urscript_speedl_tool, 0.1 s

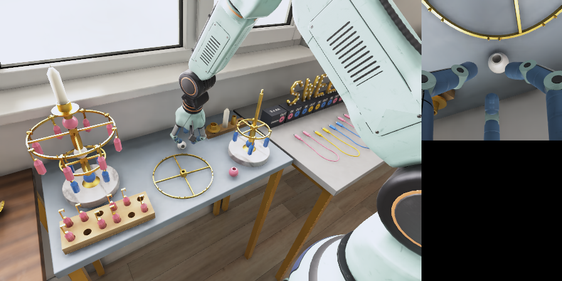R -47 506 651, -13 96 26, -91 -22 35, 38, tips 0 -27 146, 22 13 146, -25 15 146. Base. Camera 574, 4 62 78, 100 -7 0

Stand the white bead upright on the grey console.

speedl(in_tool([0.025, 0.022, 0.037, -0.04, -0.12, -0.01]), a=5)
rq_move(180)
set_thumb([0.000, 0.000, 0.000])
set_index([0.000, 0.000, 0.000])
set_middle([0.000, 0.000, 0.000])
set_base([0.000, 0.000, 0.00])
